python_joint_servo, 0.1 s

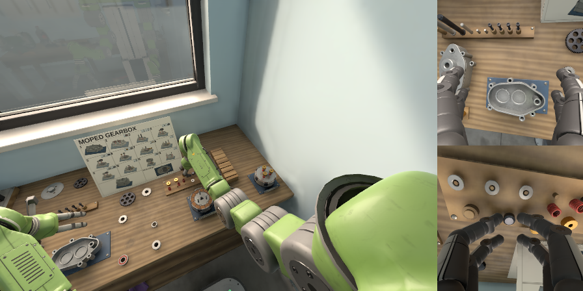R joints -8 29 10 62 145 108 54, 650 -115 33, 20 3 -98, -17 99 0, 19, tips 18 -17 147, 18 18 147, -18 18 147, -18 -18 146. L joints 26 -27 78 66 145 113 -153, 512 393 165, 40 14 -91, 3 -99 -15, 126, tips 18 74 147, 18 -74 147, -18 -74 147, -18 74 147. Torso joints 785. Base. Camera 107 -32 773, 63 -28 -72, -41 -91 0
right.servo_j([-0.142, 0.506, 0.179, 1.079, 2.539, 1.893, 0.940])
right.gripper.move(0.019)
right.move_thumb(0.018, -0.017, 0.147)
right.move_index(0.018, 0.018, 0.147)
right.move_middle(-0.018, 0.018, 0.147)
right.move_ring(-0.018, -0.018, 0.146)
left.servo_j([0.449, -0.464, 1.363, 1.154, 2.535, 1.976, -2.662])
left.gripper.move(0.126)
left.move_thumb(0.018, 0.074, 0.147)
left.move_index(0.018, -0.074, 0.147)
left.move_middle(-0.018, -0.074, 0.147)
left.move_ring(-0.018, 0.074, 0.147)
torso.move(0.785)
base.move(0.000, 0.000, 0.000)

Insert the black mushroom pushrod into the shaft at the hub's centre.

right.servo_j([-0.142, 0.506, 0.179, 1.079, 2.539, 1.891, 0.941])
right.gripper.move(0.010)
right.move_thumb(0.018, -0.013, 0.147)
right.move_index(0.018, 0.013, 0.147)
right.move_middle(-0.018, 0.013, 0.147)
right.move_ring(-0.018, -0.014, 0.146)
